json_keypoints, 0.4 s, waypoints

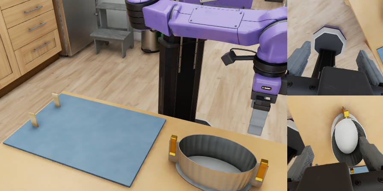R 613 -254 946, 1 1 -100, 68 -73 0, 94. L 479 -13 1110, 0 0 -100, 0 -100 0, 94. Base. Camera 959 -703 1349, -75 34 -56, 42 91 -1
{"right": {"points": [612.3, -255.2, 1066.2, 574.2, -212.4, 946.4, 651.9, -295.6, 946.0]}, "left": {"points": [479.4, -13.3, 1229.8, 479.4, -70.2, 1109.8, 479.5, 43.8, 1109.9]}, "base": [0.0, 0.0, 0.000]}

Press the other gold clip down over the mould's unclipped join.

{"right": {"points": [610.7, -253.9, 1067.0, 571.4, -211.6, 947.4, 649.2, -294.9, 946.7]}, "left": {"points": [480.2, -12.9, 1229.5, 480.2, -69.9, 1109.5, 480.2, 44.1, 1109.5]}}
